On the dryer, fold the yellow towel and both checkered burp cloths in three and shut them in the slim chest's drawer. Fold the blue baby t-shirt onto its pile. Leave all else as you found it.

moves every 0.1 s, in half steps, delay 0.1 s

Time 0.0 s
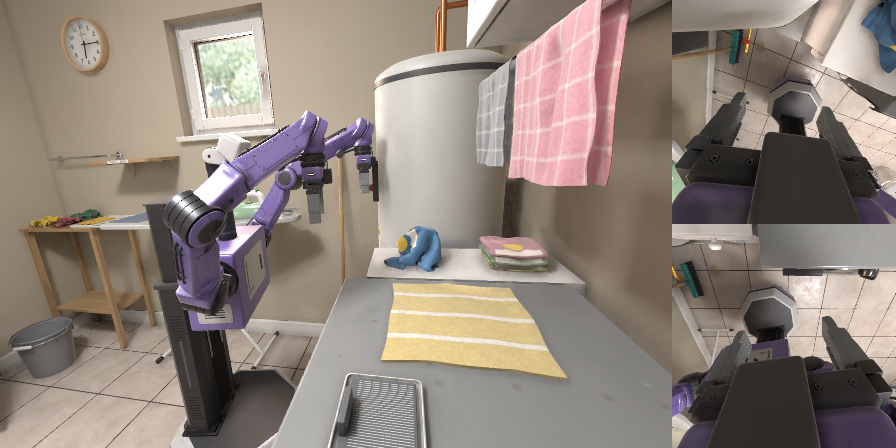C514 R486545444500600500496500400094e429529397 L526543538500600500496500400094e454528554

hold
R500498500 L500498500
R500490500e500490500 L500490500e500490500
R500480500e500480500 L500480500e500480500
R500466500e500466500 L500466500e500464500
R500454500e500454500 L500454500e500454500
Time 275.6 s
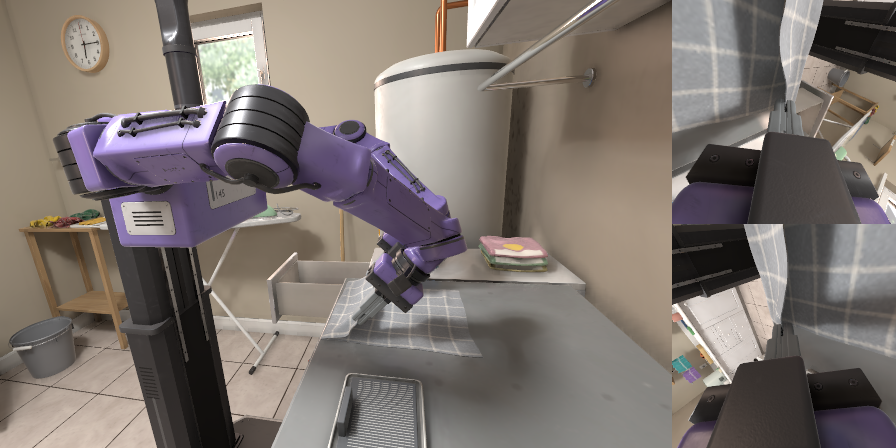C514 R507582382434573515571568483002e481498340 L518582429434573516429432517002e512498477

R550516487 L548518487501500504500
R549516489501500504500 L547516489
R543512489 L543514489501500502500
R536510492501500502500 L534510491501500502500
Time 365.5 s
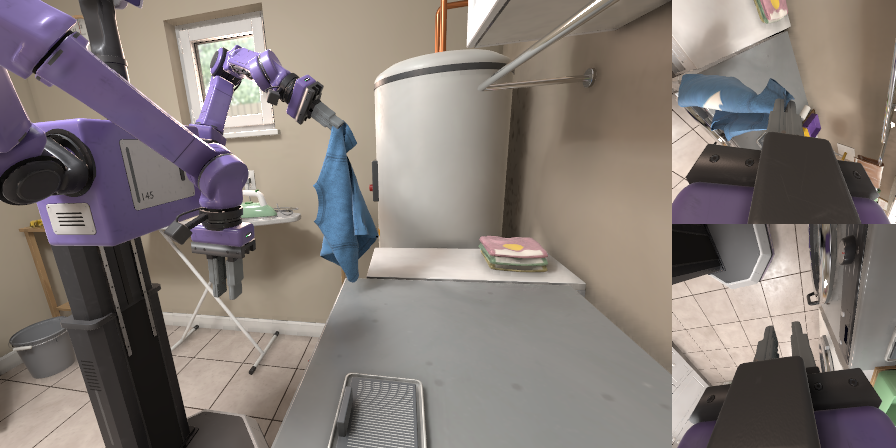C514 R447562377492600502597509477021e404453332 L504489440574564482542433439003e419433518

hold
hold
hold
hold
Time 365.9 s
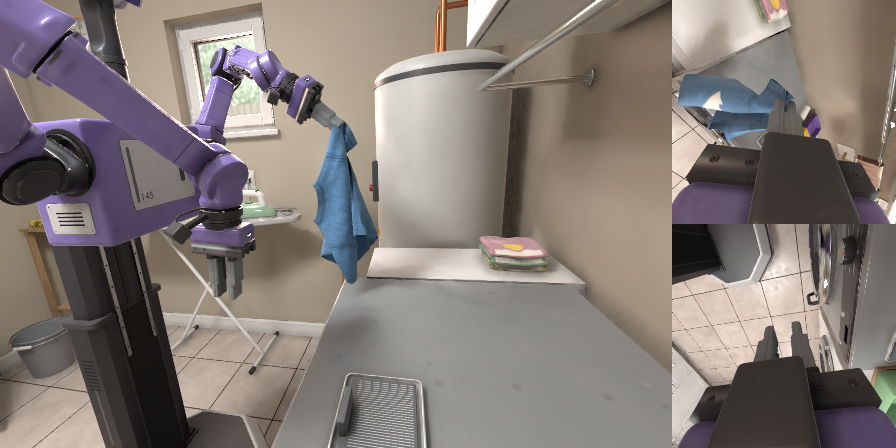C514 R447562377492600502597509477021e404453332 L504489439574564482542433439003e419433518

hold
hold
hold
hold
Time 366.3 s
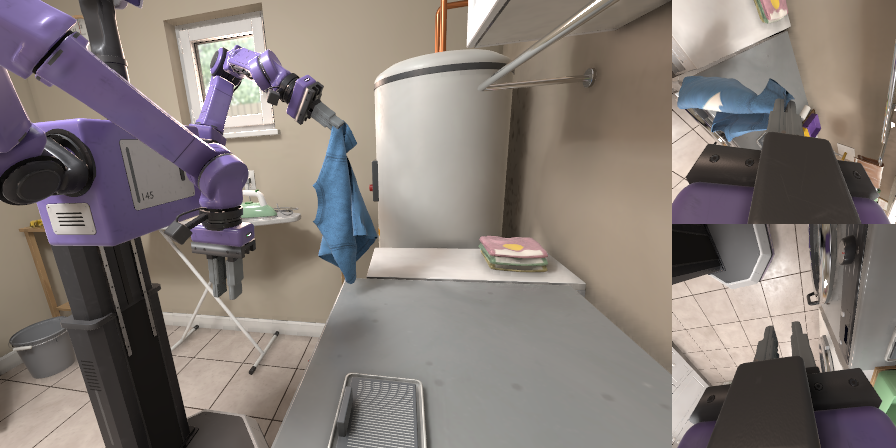C514 R447562377492600502597509477021e404453332 L504489439574564482542433439003e419433518

hold
hold
hold
hold
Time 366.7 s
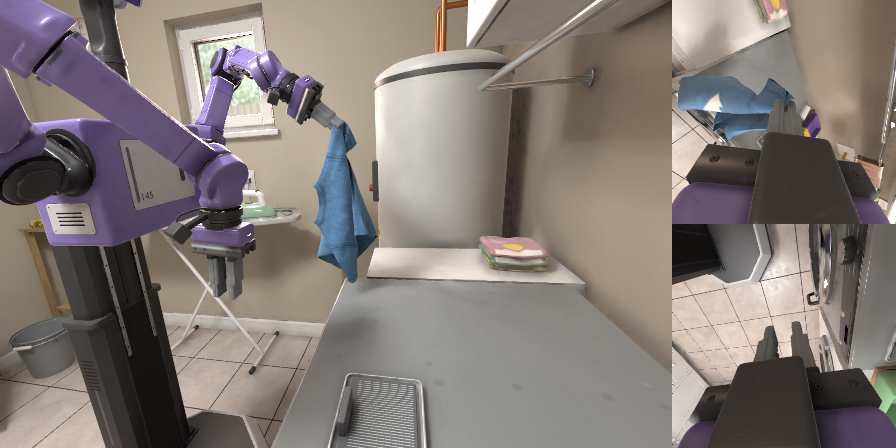C514 R447562377492600502597509477021e404453332 L504489439574564482542433439003e419433518

hold
hold
hold
hold
hold
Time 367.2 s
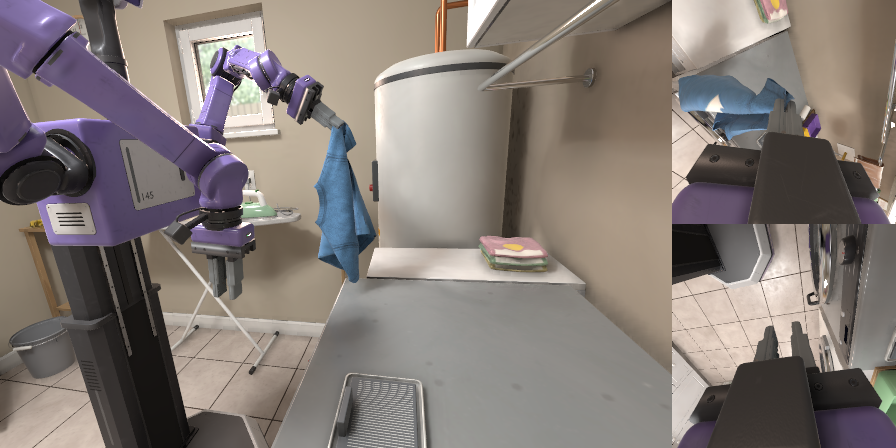C514 R447562377492600502597509477021e404453332 L504489439574564482542433439003e419433518

hold
hold
hold
hold
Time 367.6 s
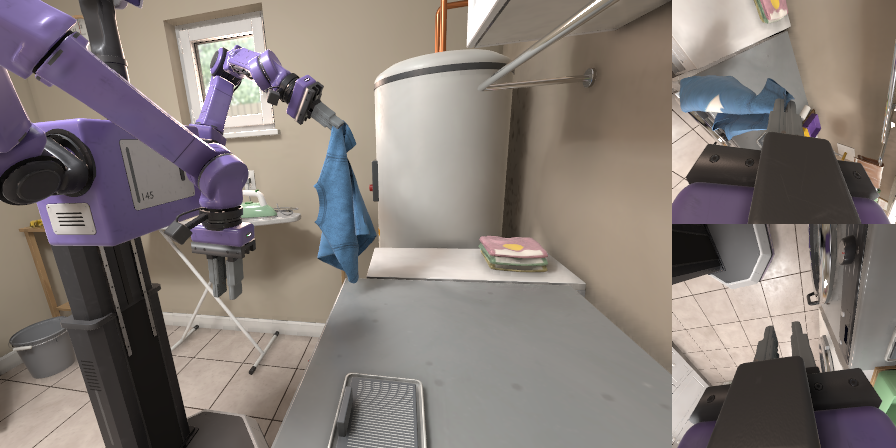C514 R447562377492600502597509477021e404453332 L504489439574564482542433439003e419433518

hold
hold
hold
hold
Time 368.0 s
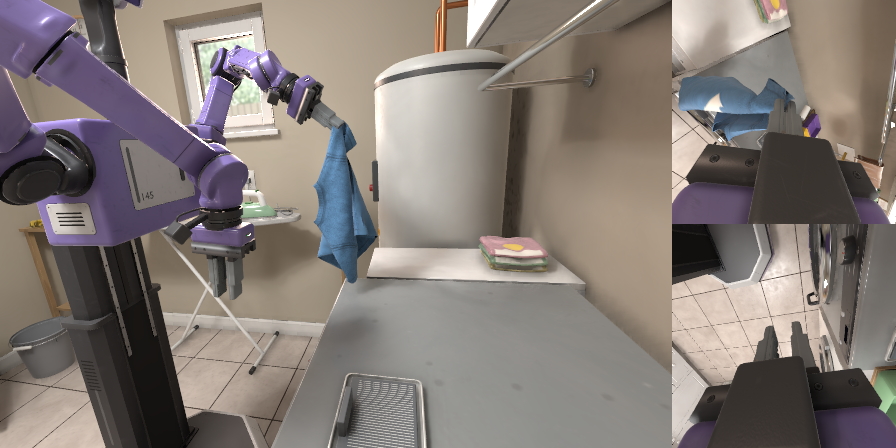C514 R447562377492600502597509477021e404453332 L504489439574564482542433439003e419433518

hold
hold
hold
hold
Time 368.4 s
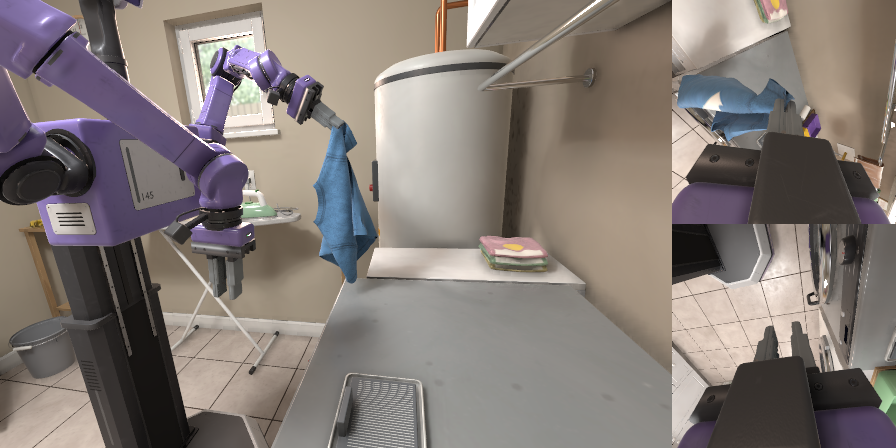C514 R447562377492600502597509477021e404453332 L504489439574564482542433439003e419433518

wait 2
R505502510504504495500
R511506520507510490500
R522512533512520481500
R528516546516526473500
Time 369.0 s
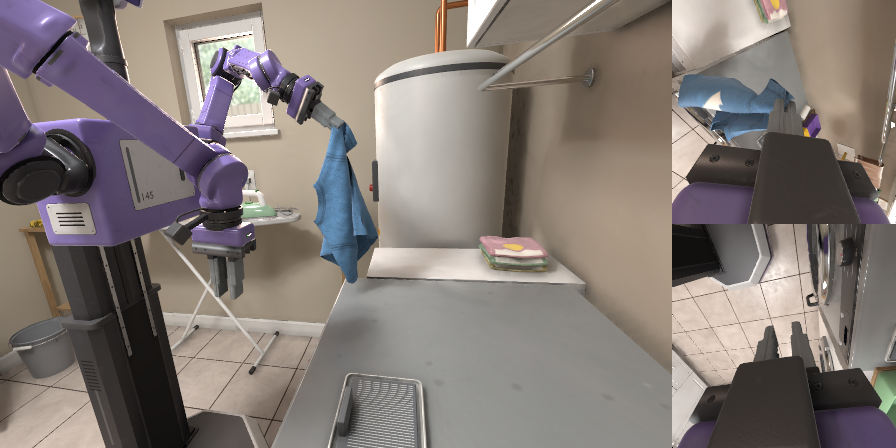C514 R448562378494600504596507475021e404453332 L504489439574564482542433439003e419433518

R534518554518532468500
R537518559520534466500
R538516561521534464500e522468561
R539514559521534462500e527456593
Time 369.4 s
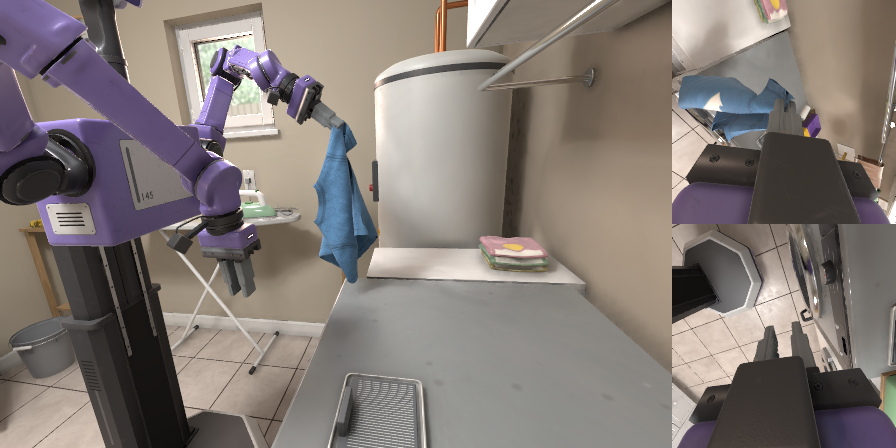C514 R454565387513598513590493457021e406451338 L504489439574564482542433439003e419433518

R538512555521530464500e529450617
R525514551520526473500e529472581
R517514549519522478500
R517514551519524476500
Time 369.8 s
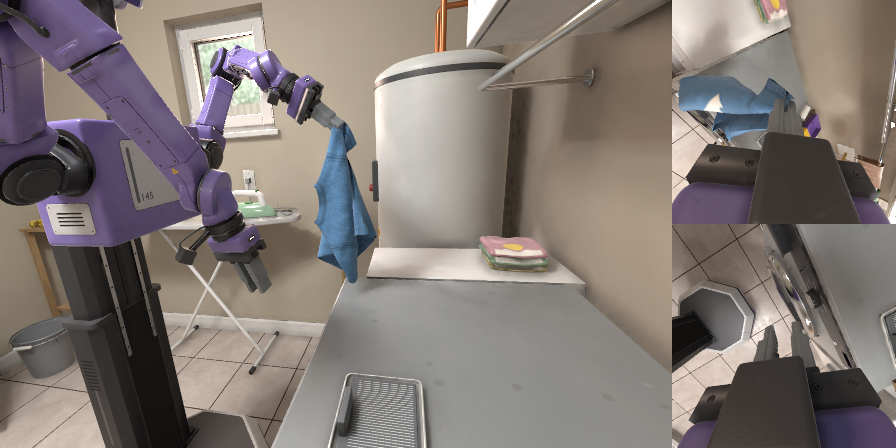C514 R458567394530594519582485445021e411446350 L504489440574564482542433439003e419433518

R529512550521528471500
R537512552523532465500
R541510553524536461500e540646414
R540510557524536461500e544642442 L499500502500498500500
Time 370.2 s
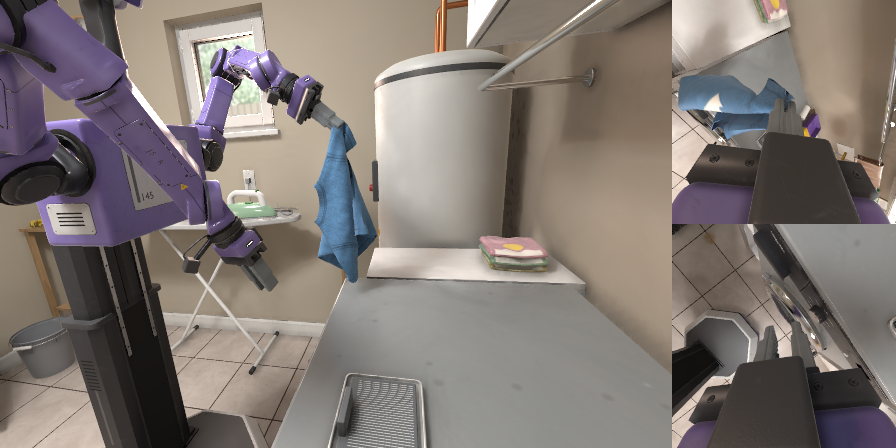C514 R462570402547585523570480431021e416463335 L504489439574564482542433438003e419433518

R538508557524536461506e546634470
R536508556523536463500e551622498
R534510554523536463504
R532510555523534463500
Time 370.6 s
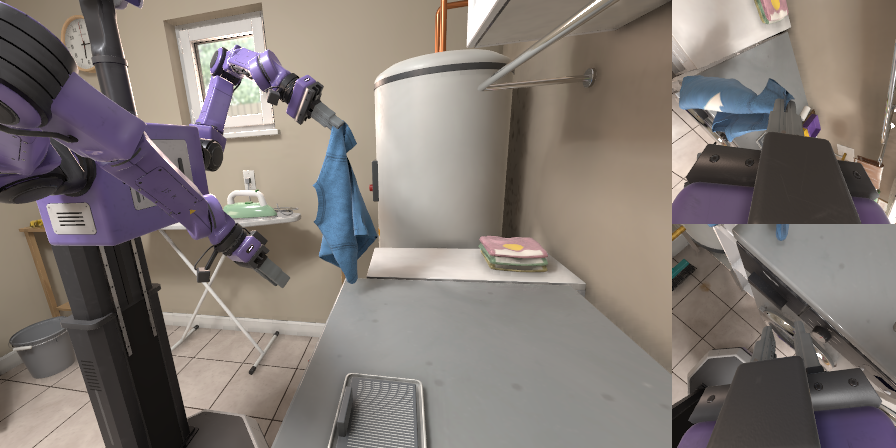C514 R467571410563574522554478419031e424482332 L504489440574564482543433439003e418433518

R529510556521534462504
R529510556521534462500
R527510558521534462504
R526512555523534463500
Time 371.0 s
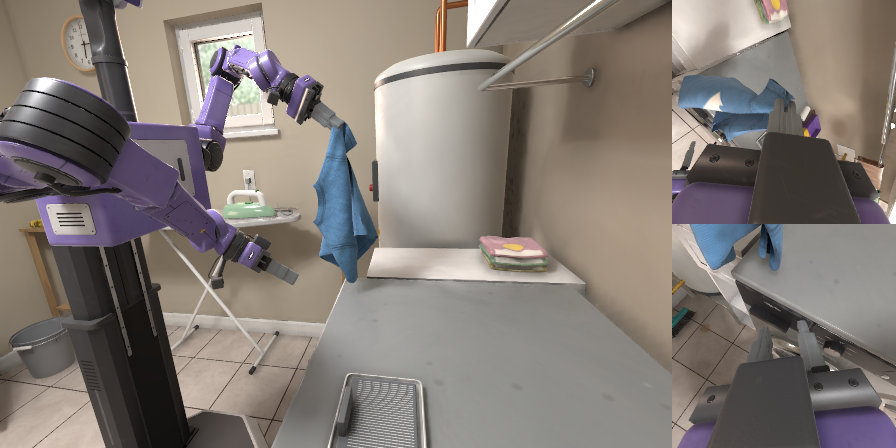C514 R472573418579559517534480408039e431498339 L504489440574564482543434439003e418433518

R524512555523534463505
R524512553523534465500
R522510554521534464504
R522510554521534464500
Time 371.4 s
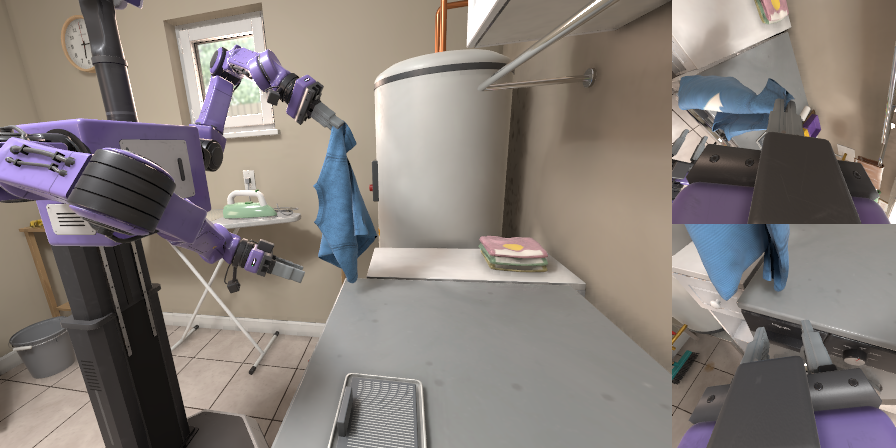C514 R476575426590542508514487402048e434516349 L504489439574564482543434439003e418433518

R520510554521532464500
R516510544517528470500
R513508535514524475500
R506506523
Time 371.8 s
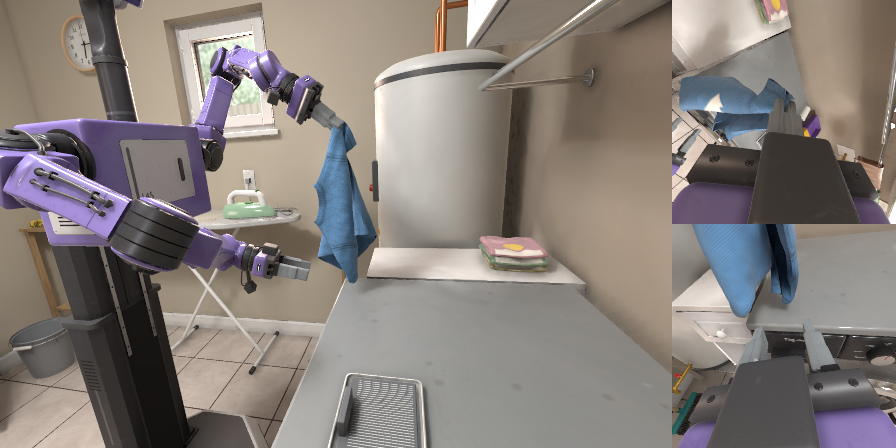C514 R479576433597526495496497400048e433531360 L504489440574564482543434439003e418433518

R502504513505508491503
hold
hold
hold
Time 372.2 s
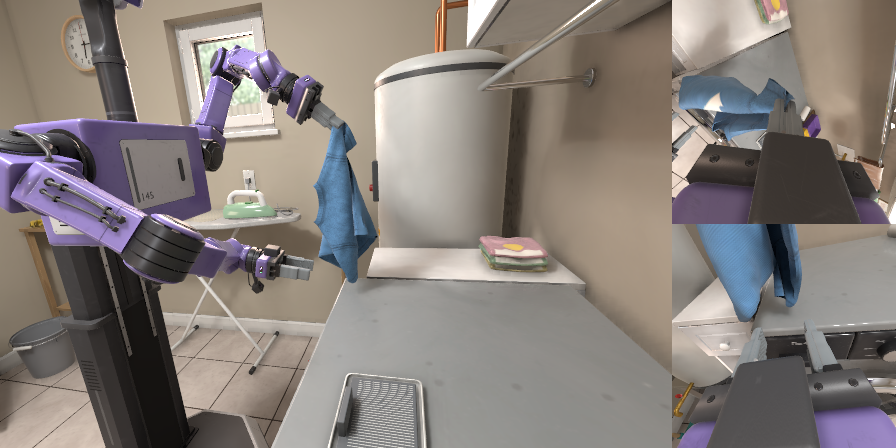C514 R480577435597521491491500400051e432534363 L504489440575564482543433439003e418433518

hold
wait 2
R509500496500502500500
R521502492500504500504
R537504486500506500500
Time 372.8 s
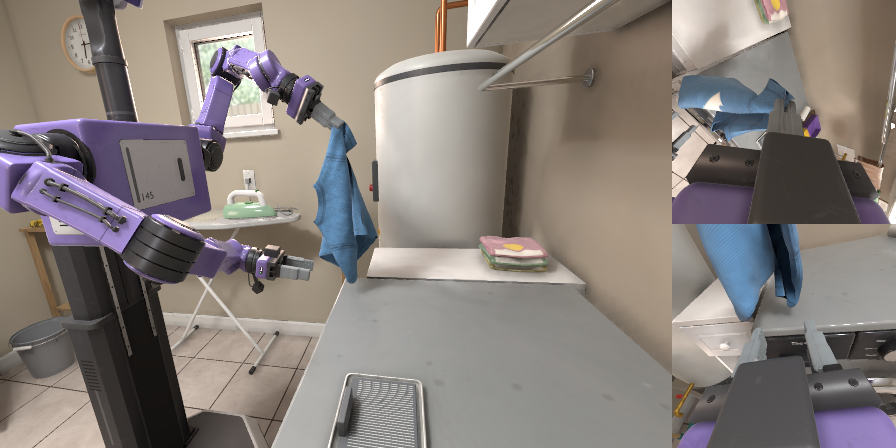C514 R480577435597521491490500400055e432534363 L504489440575564482543433439003e418433518

R549506483500508500500
R551506483500508500500
R544504486
R530502490500504500500
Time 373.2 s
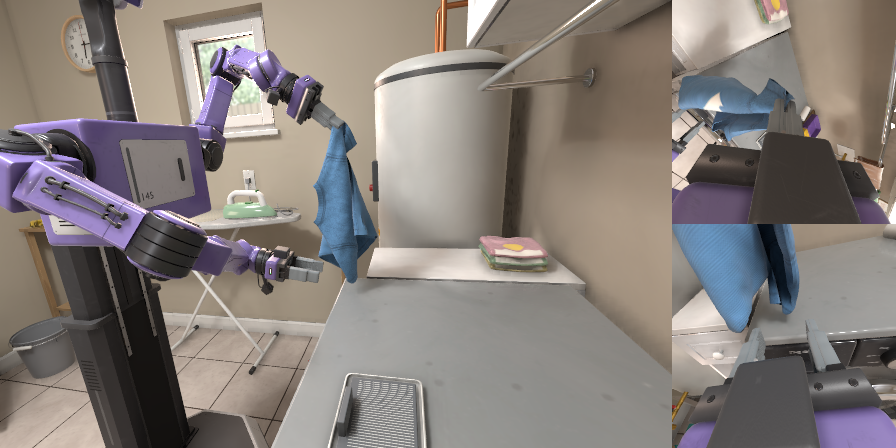C514 R488578433597520487486500401055e433532364 L504489440574564482543433439003e418433518

hold
hold
hold
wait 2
R507500498
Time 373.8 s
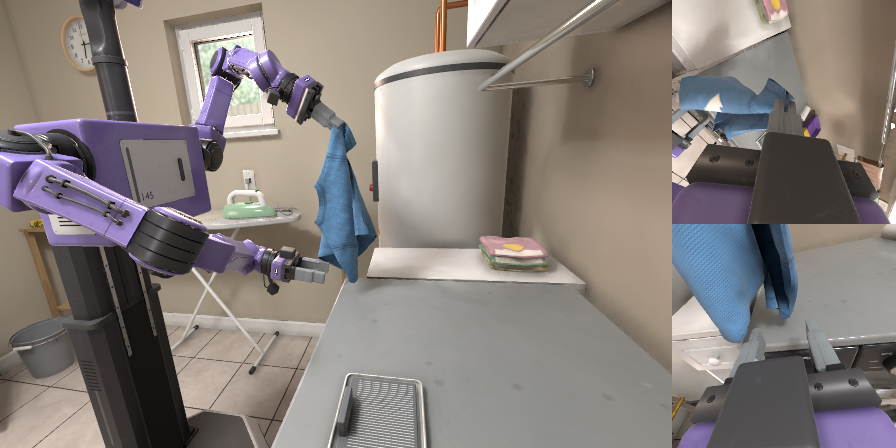C514 R490578432597520486486500401055e433531364 L504489440574564482543433439003e418433518

R518500495500502500492
R532500489500504500500
R544500486500506500491
R553500482
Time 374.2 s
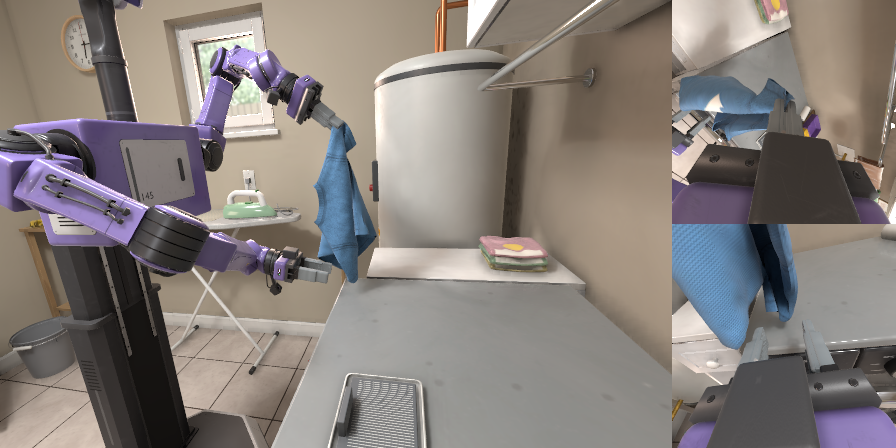C514 R493578431597520485484500401038e434530365 L504489440575564482543433439003e418433518

R555500483500504500492
R549500483
R539500486
R526500491
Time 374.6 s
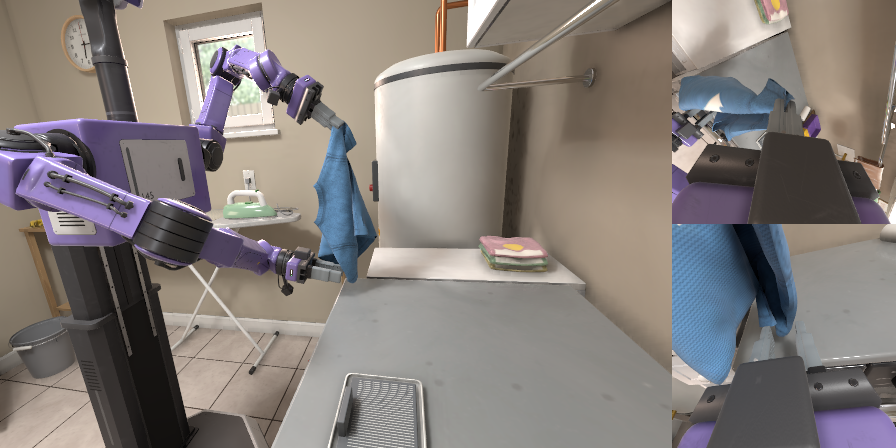C514 R502578428596520483482500402030e435527366 L504489440575564482543433439003e418433518

hold
hold
R502500499500500500485
hold
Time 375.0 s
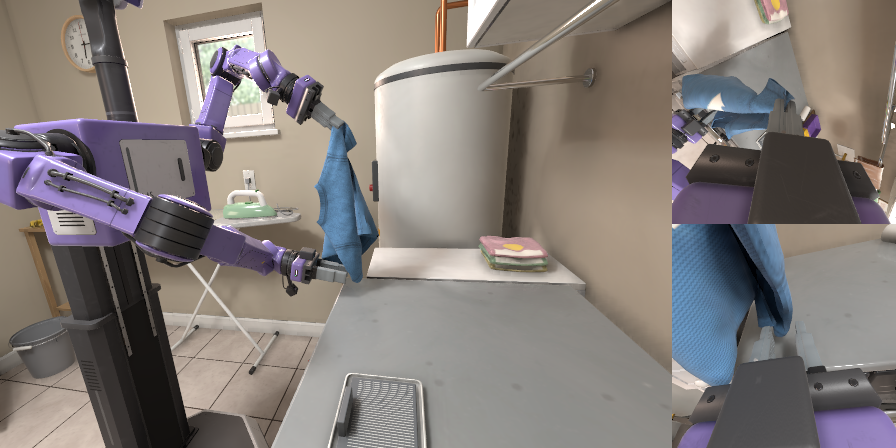C514 R503578428596520483482500402018e436526366 L504489440575564482543433439003e418433518

hold
hold
R500500500500500500493
R500498500500500500493
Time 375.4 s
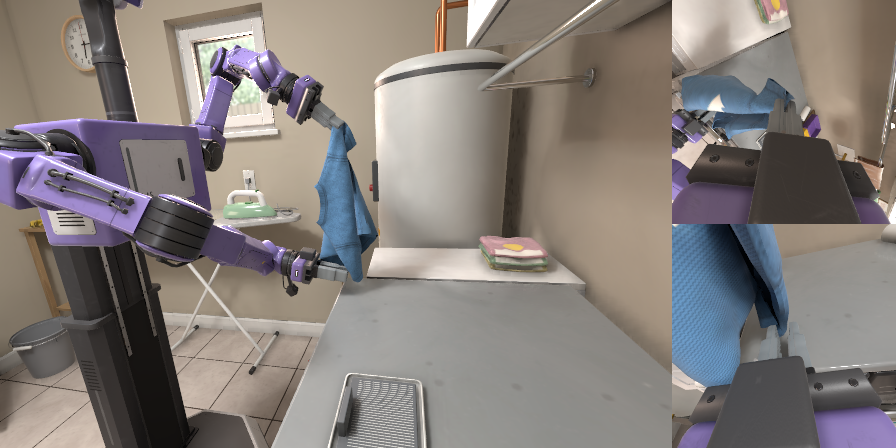C514 R503578428596520483482500402005e436526366 L504489440574564482543433439003e418433518

R498500499500500500495
hold
R498500499
R500500500
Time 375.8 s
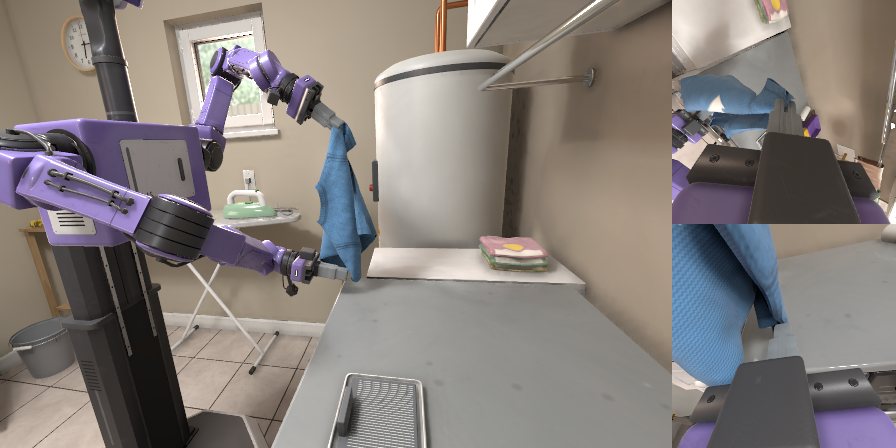C514 R503578428596520483482500402000e436526366 L504489440574564482543433439003e418433518

hold
hold
hold
hold
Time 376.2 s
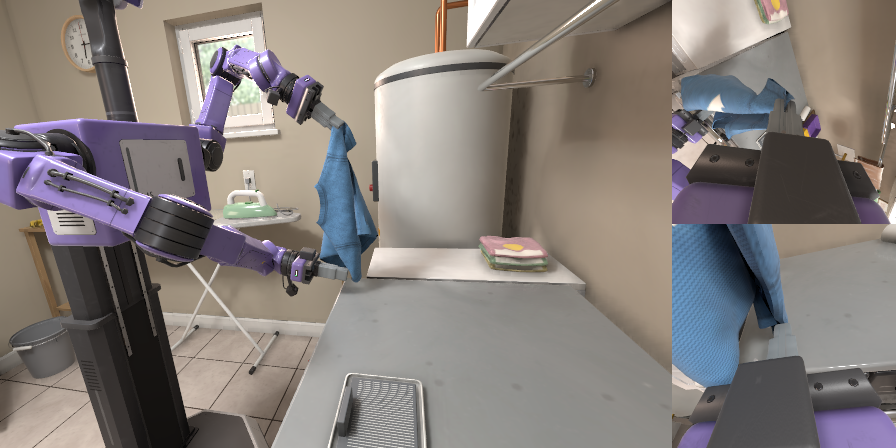C514 R503578428596520483482500402000e436526366 L504489440574564482543433439003e418433518

hold
hold
hold
hold
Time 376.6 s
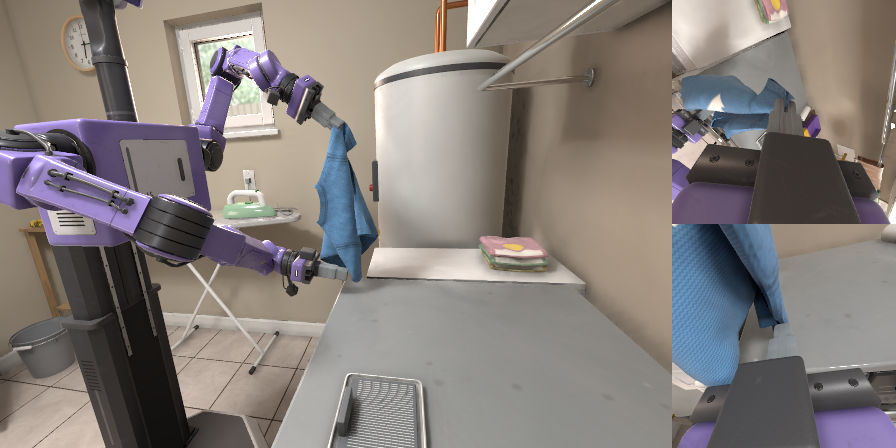C514 R503578428596520483482500402000e436526366 L504489440574564482543433439003e418433518

hold
R489498501500500500510
R478498504
R463496506
R452494509500500500507
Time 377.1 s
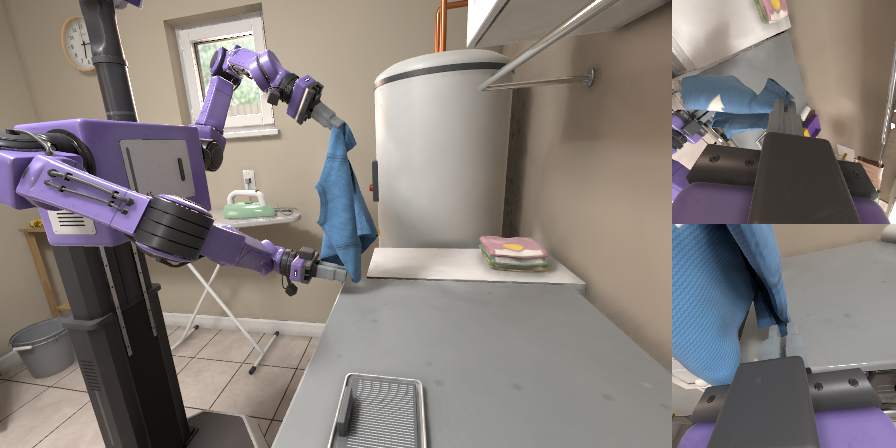C514 R500578428596521483482500402010e435527365 L504489440574564482543433439003e418433518

R445488509
R445482509499500498507
R450470508499500496500
R457462506499502496504e487520486
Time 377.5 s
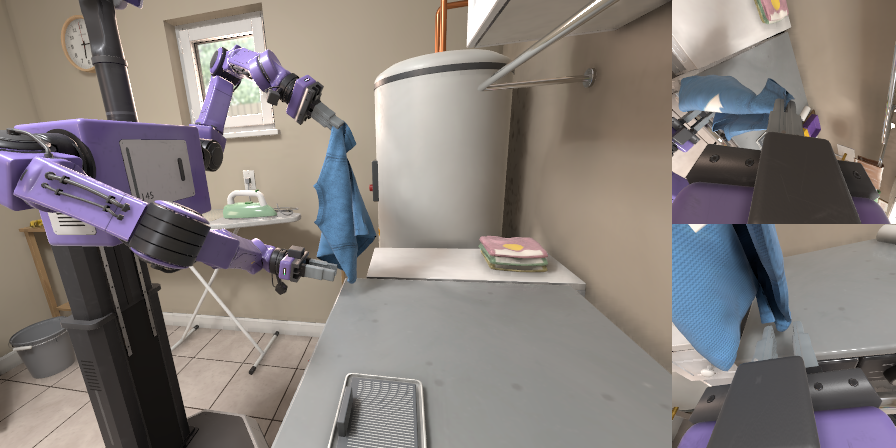C514 R492576430597520483483500402024e434529363 L504489440574564482543433439003e418433518

R465458505499502496500
R474462505499502496500
R482472503
hold
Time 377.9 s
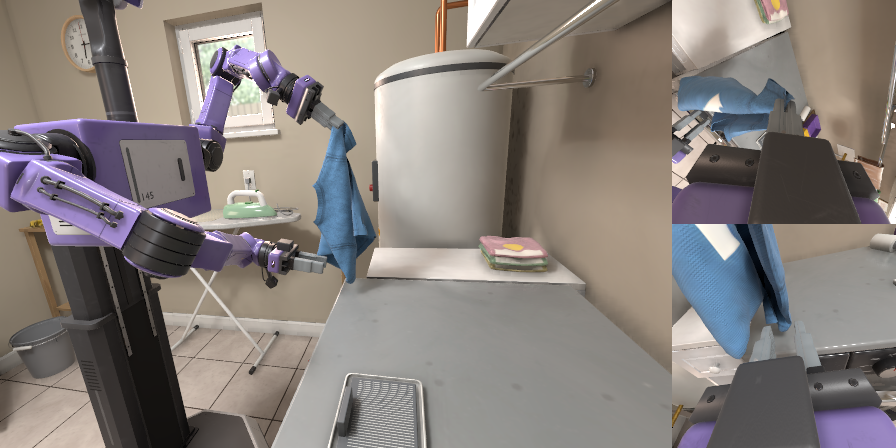C514 R488571430597518482482500402028e433531362 L504489439574564482543433439003e418433518

hold
R500498500
hold
hold
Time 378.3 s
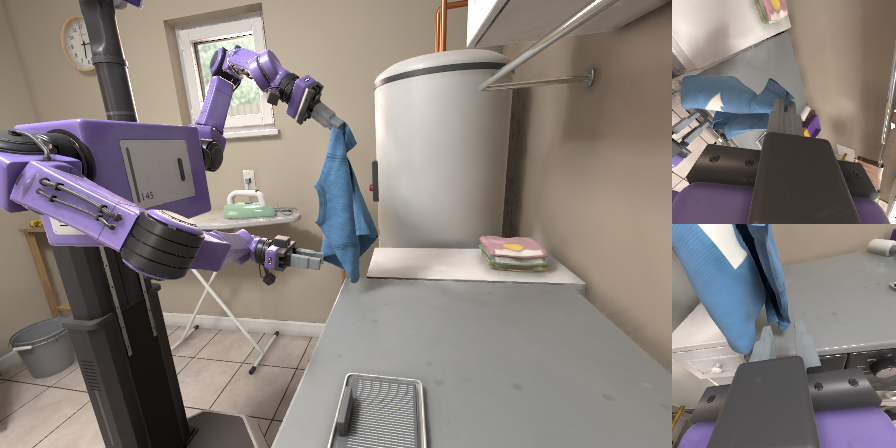C514 R487569430597518482482500402028e432531361 L504489440574564482543433439003e418433518

hold
R505494497499496498500
R510488495500492494500
R521482492499488489500
